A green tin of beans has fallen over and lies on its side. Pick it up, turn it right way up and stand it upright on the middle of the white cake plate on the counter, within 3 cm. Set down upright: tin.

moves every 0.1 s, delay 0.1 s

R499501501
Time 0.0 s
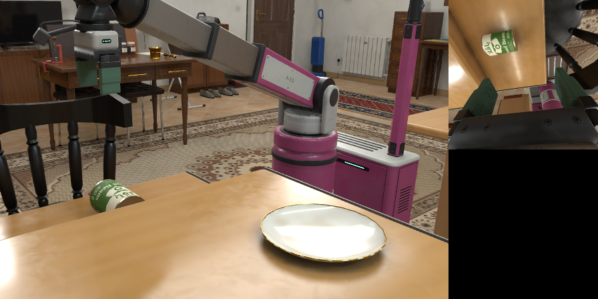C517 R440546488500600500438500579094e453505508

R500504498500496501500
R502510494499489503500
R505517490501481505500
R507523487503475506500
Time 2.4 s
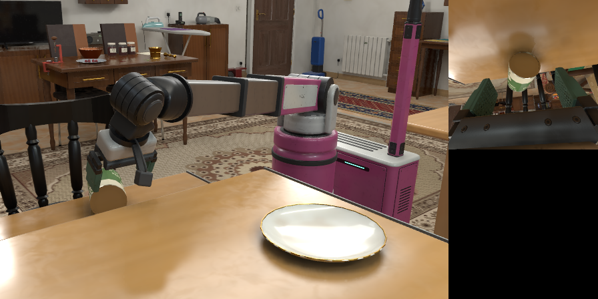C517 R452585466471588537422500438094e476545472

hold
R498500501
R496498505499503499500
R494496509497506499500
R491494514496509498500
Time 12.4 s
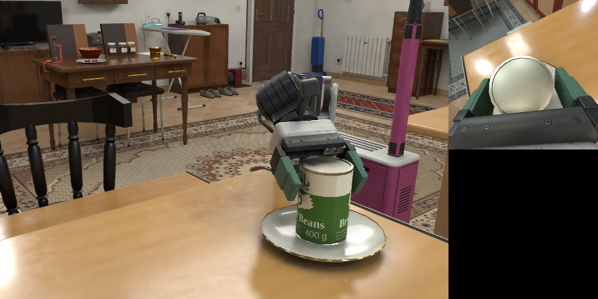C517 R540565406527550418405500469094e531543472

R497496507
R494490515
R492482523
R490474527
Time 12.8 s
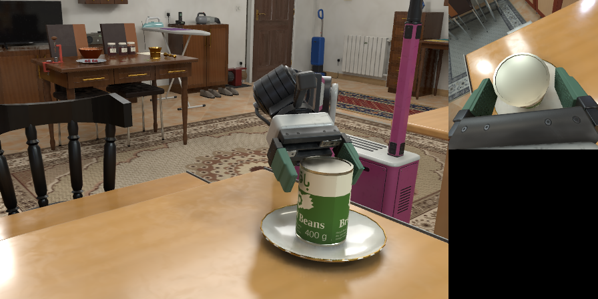C517 R538562410527550418405500469094e530541475

R489466531
R489462531
R490463528
R492468523
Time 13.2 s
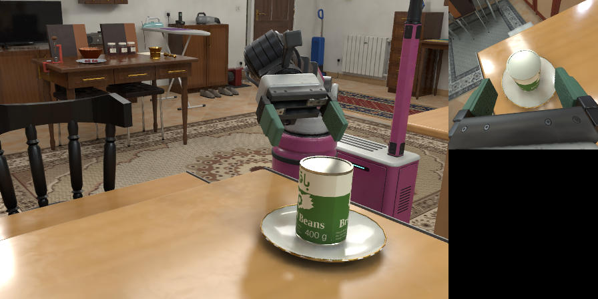C517 R534547423527550418405500469094e527530486

R494476517
R495482512
R496491506
hold
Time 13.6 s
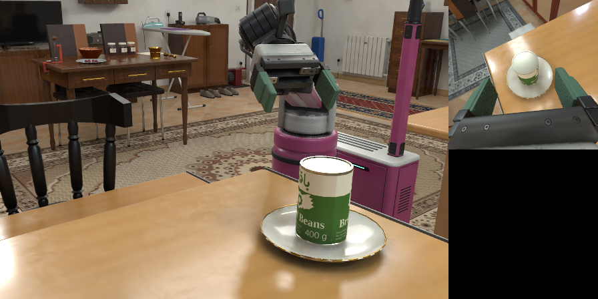C517 R532538429527550418405500469094e525520493

hold
hold
hold
hold
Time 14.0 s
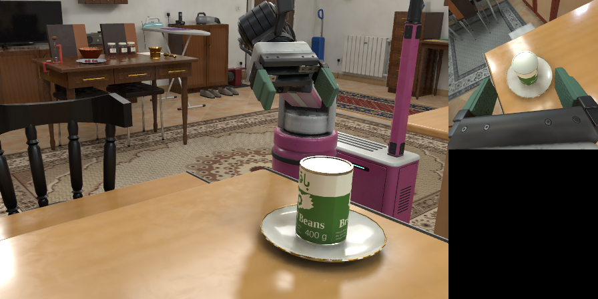C517 R532538429527550418405500469094e524520494

hold
hold
hold
hold
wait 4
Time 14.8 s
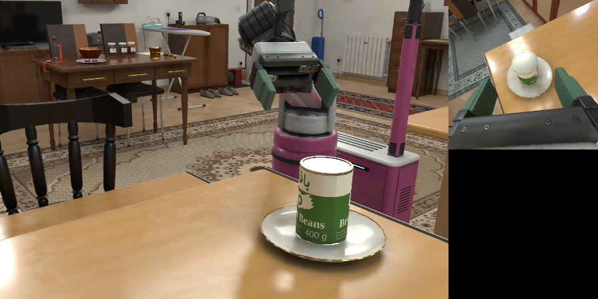C517 R532538429527550418405500469094e524520494

hold
hold
hold
hold
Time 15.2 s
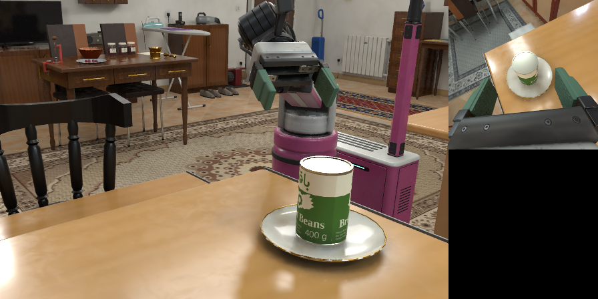C517 R532538429527550418405500469094e524520494

done
